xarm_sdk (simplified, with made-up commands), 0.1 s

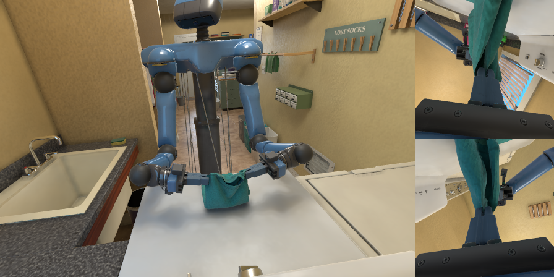R 564 -78 1080, 14 98 -15, -98 16 13, 3. L 563 71 1083, 17 -97 -15, 97 19 -12, 3. Base. Camera 1113 -103 1478, -91 7 -40, 11 99 -7
right.set_servo_cartesian([563.9, -78.3, 1080.2, 140.9, 78.6, -137.6])
right.set_gripper_position(29)
left.set_servo_cartesian([563.1, 71.3, 1083.0, -140.5, 79.0, 139.8])
left.set_gripper_position(25)
base.move(0.0, 0.0, 0.0)

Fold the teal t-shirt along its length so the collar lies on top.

right.set_servo_cartesian([574.9, -77.4, 1076.6, 131.8, 74.5, -147.5])
right.set_gripper_position(9)
left.set_servo_cartesian([574.9, 70.9, 1078.5, -130.8, 74.5, 150.0])
left.set_gripper_position(4)
base.move(-0.1, 0.0, 0.0)
